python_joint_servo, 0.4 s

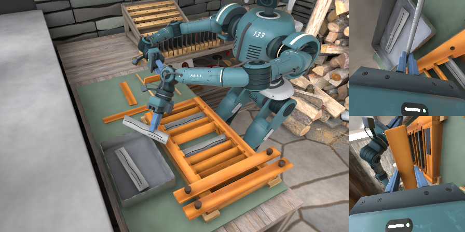R joints 66 48 -65 90 -42 57 -160, 504 -84 979, 0 95 -30, 0 -30 -95, 39. L joints 99 17 -109 71 67 -75 -1, 655 149 911, 51 30 -81, -71 -39 -59, 6. Torso joints 323. Base. Camera 883 771 1544, -34 -67 -66, -89 46 0
right.servo_j([1.148, 0.839, -1.134, 1.565, -0.726, 1.002, -2.793])
right.gripper.move(0.039)
left.servo_j([1.728, 0.300, -1.904, 1.241, 1.162, -1.309, -0.014])
left.gripper.move(0.006)
torso.move(0.323)
base.move(0.000, 0.000, 0.000)

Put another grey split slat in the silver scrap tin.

right.servo_j([1.149, 0.839, -1.134, 1.565, -0.725, 1.003, -2.791])
right.gripper.move(0.029)
left.servo_j([1.673, 0.411, -1.867, 0.987, 1.288, -1.036, -0.585])
left.gripper.move(0.000)
torso.move(0.322)
